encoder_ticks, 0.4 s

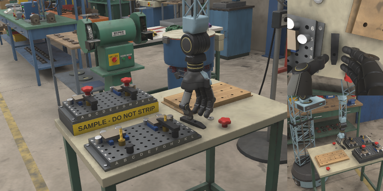R joints -18 67 -2 112 35 2 84, 571 149 47, 0 -1 -100, -21 -98 0, 35, tips 0 -30 176, 30 28 178, 0 28 178, -30 28 178. Torso joints 841. Camera -29 1169 570, 60 -72 -35, -78 -63 -6
1845,2808,2031,3318,2450,2069,3006,35,0,-30,176,30,28,178,0,28,178,-30,28,178,841

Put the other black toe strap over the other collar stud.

1846,2813,2033,3315,2450,2066,3006,36,0,-30,176,30,29,178,0,29,178,-30,29,178,841
